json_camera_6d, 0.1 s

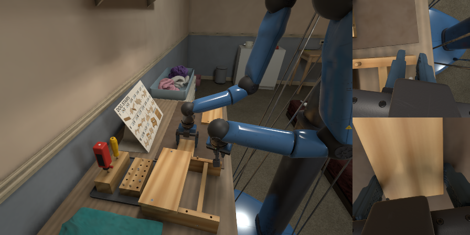R 61 149 1023, 0 86 52, -98 -10 17, 94. L 193 156 788, 23 51 83, 89 24 -39, 20. Base. Camera 681, 0 -85 -52
{"right": {"position": [0.061, 0.149, 1.023], "rotation": [-0.195, 0.509, -0.838, -0.981, -0.097, 0.169], "gripper": 0.094}, "left": {"position": [0.193, 0.156, 0.788], "rotation": [0.396, -0.826, 0.401, 0.890, 0.238, -0.388], "gripper": 0.020}, "base": [0.000, 0.000, 0.000]}

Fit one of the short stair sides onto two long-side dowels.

{"right": {"position": [0.061, 0.149, 1.023], "rotation": [-0.196, 0.509, -0.838, -0.981, -0.097, 0.170], "gripper": 0.082}, "left": {"position": [0.193, 0.156, 0.788], "rotation": [0.396, -0.826, 0.401, 0.890, 0.238, -0.388], "gripper": 0.020}, "base": [0.000, 0.000, 0.000]}
